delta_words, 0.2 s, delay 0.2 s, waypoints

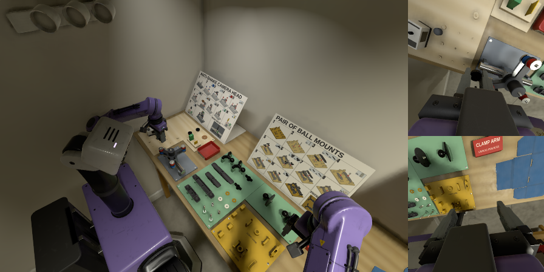R 261 583 152, 0 100 0, 61 0 -79, 94. L -243 705 704, 1 100 1, 74 0 -68, 25. Base. Camera 811, -1 70 71, 100 2 0

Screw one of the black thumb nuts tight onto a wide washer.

R right 1 down 1 L right 6 up 24 near 48 tipnear 1 ccw 6 close 5 B500500501
